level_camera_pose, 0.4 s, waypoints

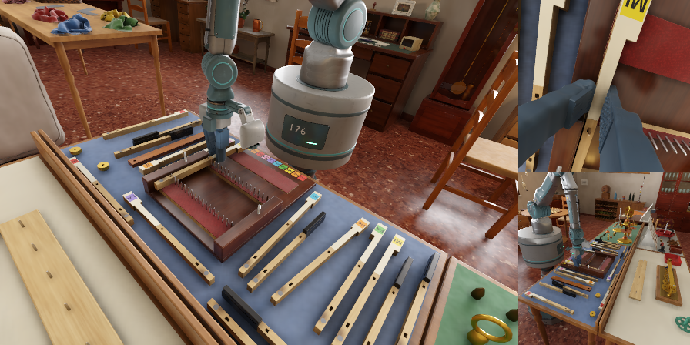R -72 436 637, 2 100 -2, 75 -3 -66, 12. Base. Camera 1196, 6 60 80, 100 -10 0
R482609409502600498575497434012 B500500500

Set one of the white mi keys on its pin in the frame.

R482609409502600498575497434027
